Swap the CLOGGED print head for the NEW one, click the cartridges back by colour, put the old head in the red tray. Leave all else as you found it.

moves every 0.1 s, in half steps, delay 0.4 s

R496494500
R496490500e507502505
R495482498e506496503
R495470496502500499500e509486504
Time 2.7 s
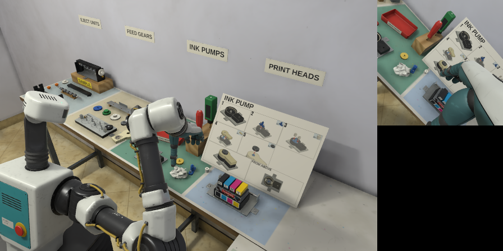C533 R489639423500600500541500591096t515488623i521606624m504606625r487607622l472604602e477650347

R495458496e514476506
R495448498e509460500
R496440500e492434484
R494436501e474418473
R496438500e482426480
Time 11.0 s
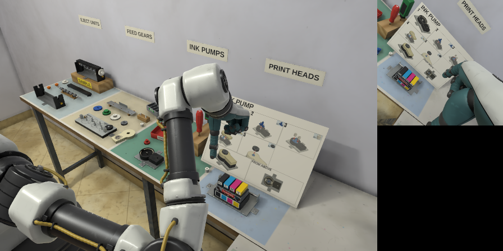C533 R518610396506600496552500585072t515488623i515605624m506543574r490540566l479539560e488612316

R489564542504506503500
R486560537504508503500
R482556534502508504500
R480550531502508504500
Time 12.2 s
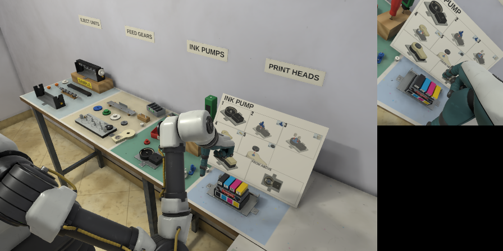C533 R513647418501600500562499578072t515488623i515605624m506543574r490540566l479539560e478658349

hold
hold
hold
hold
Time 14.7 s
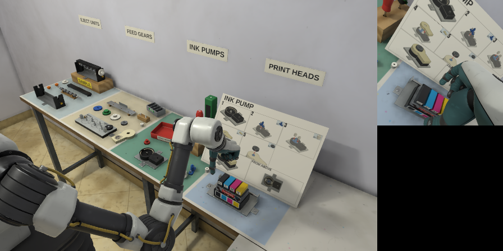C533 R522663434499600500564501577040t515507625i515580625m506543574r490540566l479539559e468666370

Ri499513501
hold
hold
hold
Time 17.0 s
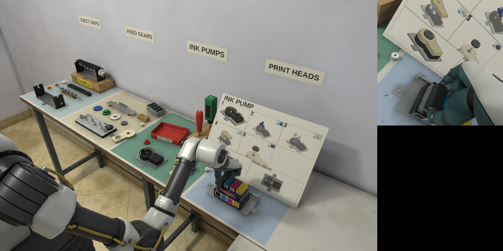C533 R525683437500600500563500578027t515519625i515579626m506544574r490540566l478539559e461672367

R497490499t505543483i508455482m500500497r500500497l500500498
R497480499i507455482m500500497l500500498
R497466499t504541483m500500497r500500497l500501498
R497448499m500500497r500500497l501501498
R484438508
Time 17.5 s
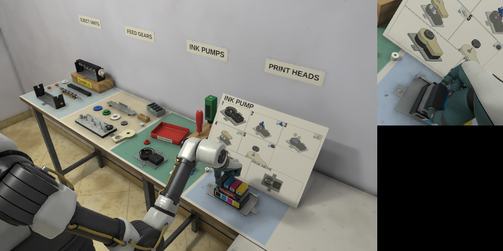C533 R525683437500600500563500578024t515521624i515577625m506544571r490540563l479539556e461672367

R463442524m500500497r500501497l500501498
R438454545
R417472560
R407496568i507454481m500501498r500501499l500501499
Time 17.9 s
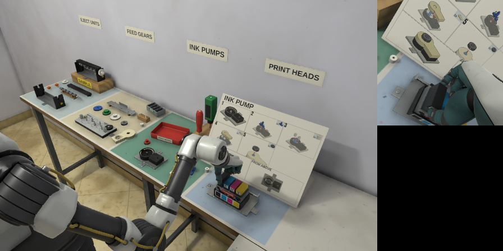C533 R525677437500600500563500578024t515521624i515577625m506544567r490540559l479540554e463670370

R404514567
R422540553
R450572534r499501499
R476588515
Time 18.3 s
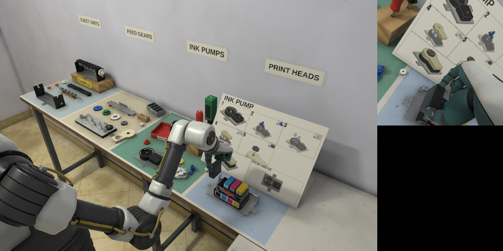C533 R513670446500600500563500578024t515521624i515577625m506544564r490541557l478541552e452671385

R491578505501500502500
R497554499
R497532499
R497514499
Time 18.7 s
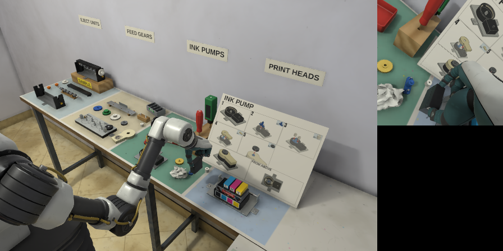C533 R500678455500600500563500578025t515521624i515577625m506545563r490542556l478542551e439674391

R496510500
R496510500498500501500
hold
hold
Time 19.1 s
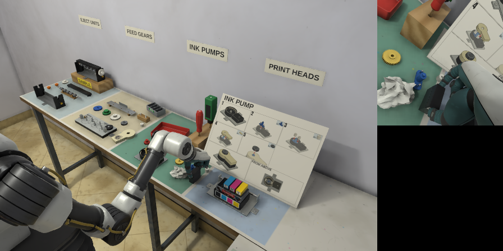C533 R499690455500600501563500577025t515521624i515577625m506545563r490542556l478542551e435678386

R498498501500500500500
hold
hold
hold
hold
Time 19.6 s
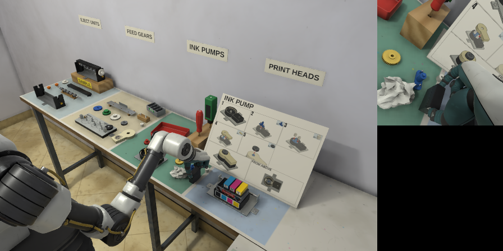C533 R499690455500600501563499577025t515521624i515577625m506545563r490542556l478542551e435678386

R497496499
hold
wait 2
Rt503533489i504464489
Rt501512498i501487498
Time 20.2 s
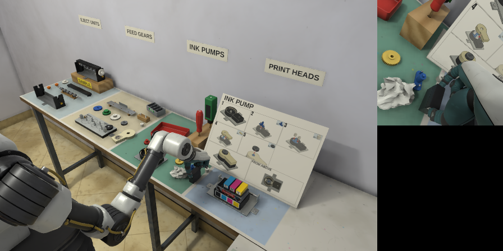C533 R499690456500600501563499577025t515521624i515577625m506545563r490542556l478542551e435678387

Rt500499500i501501500
Rt500497500i502503500
Rt500496499i501505500
Rt500485499i501513500m500499505r500500503l500498503
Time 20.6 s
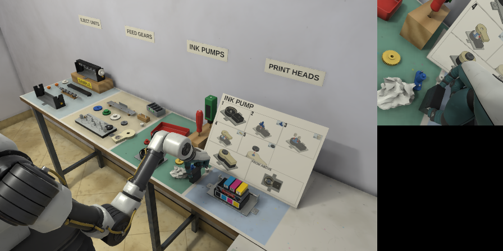C533 R499690456500600501563499577025t515520624i513577625m506545563r490542556l478542551e435678386

Rt500487500i500511500m500498507r500499504l500499503
Rt500492500i500504500m500499509r500500505l500499504
Rt500500501i500497500m500500506r500500504
R497486499498500501500m500501504r500500504l501498504
